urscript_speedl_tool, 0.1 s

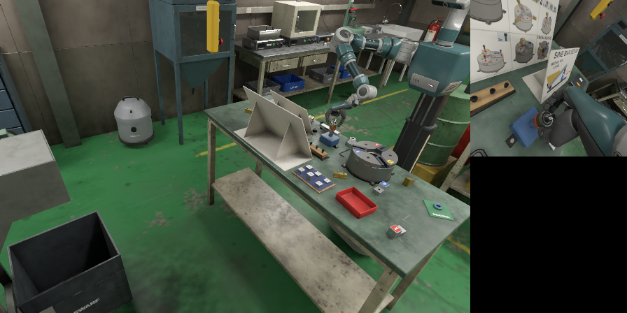R 563 673 1307, 1 100 0, -82 1 58, 36, tips 15 21 124, 24 71 126, 6 73 125, -10 40 66, -22 39 60. Base. Camera 1618, 3 58 82, 100 -6 0

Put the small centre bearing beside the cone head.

speedl(in_tool([0.000, 0.000, 0.000, 0.00, 0.00, 0.00]), a=5)
rq_move(182)
set_thumb([0.001, 0.022, 0.001])
set_index([0.000, -0.023, 0.000])
set_middle([0.000, -0.021, 0.000])
set_ring([0.000, 0.000, 0.000])
set_little([0.000, 0.000, 0.000])
set_base([0.000, 0.000, 0.00])
